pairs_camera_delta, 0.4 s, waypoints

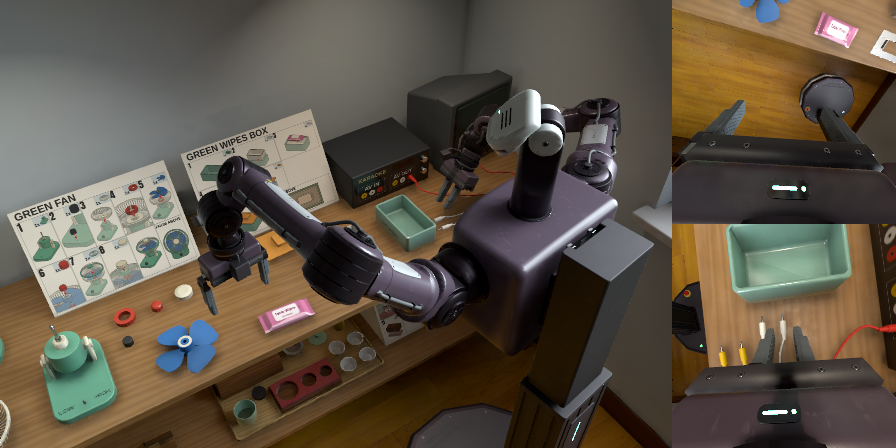R 322 -67 1812, -40 81 43, -46 -58 67, 26. L -192 136 1205, 6 74 67, 78 -45 43, 110. Base. Camera 1254, -5 -74 -67

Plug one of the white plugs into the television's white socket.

R: position x=-8 y=+44 z=+29 rotation rx=-0.4 ry=-0.3 rz=+0.2 | L: position x=+0 y=+0 z=+0 | base forward=+0 left=+0 turn_left=+0.0
